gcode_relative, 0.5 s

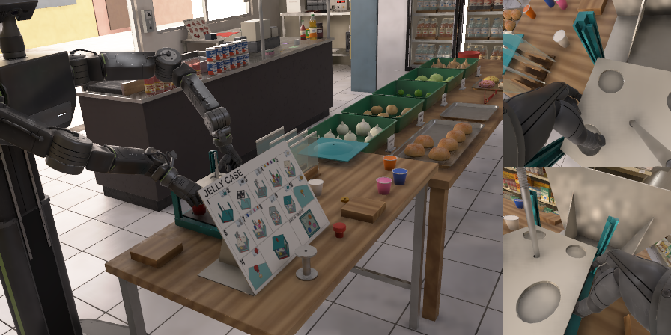R 525 135 105, 14 43 -89, 96 -27 2, 41, tips 13 3 104, 13 76 105, 5 36 62, -8 34 55, -18 33 50. L 548 292 123, -28 -39 -88, -64 -60 47, 42, tips 13 -2 105, 12 -77 106, 5 -37 62, -8 -34 55, -18 -33 50. Base. Camera 1222 -1083 763, -36 86 -37, 93 36 -8

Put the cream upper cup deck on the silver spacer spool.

T1 G91 G1 X-3.3 Y-12.7 Z4.0 A0.0 B0.0 C0.0 S45.2
T1 M100 (thumb) -0.7 -4.4 0.1
T1 M100 (index) 0.3 4.5 0.1
T2 G91 G1 X3.0 Y12.2 Z2.7 A0.0 B0.0 C0.0 S41.5
T2 M100 (thumb) 0.0 3.6 0.0
T2 M100 (index) 1.0 -3.6 -0.2
